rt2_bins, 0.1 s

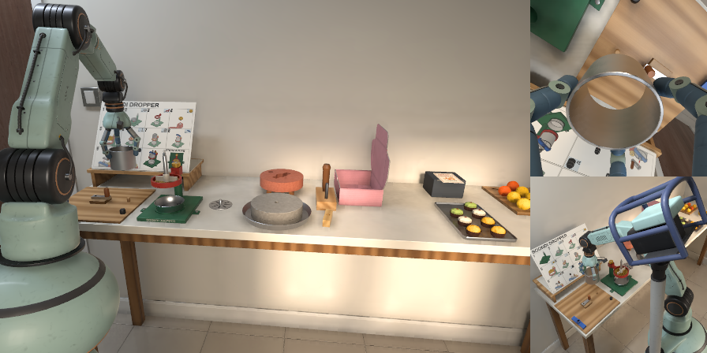R 476 190 196, 0 1 -100, -26 97 1, 83, tips 0 -53 147, 41 23 146, -42 23 147. Base. Camera -555 -659 525, 91 26 -33, 28 -96 0

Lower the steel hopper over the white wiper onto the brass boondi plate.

0 125 114 138 128 128 128 133 128 128 128 128 128 128 128 128 128 128 128 128
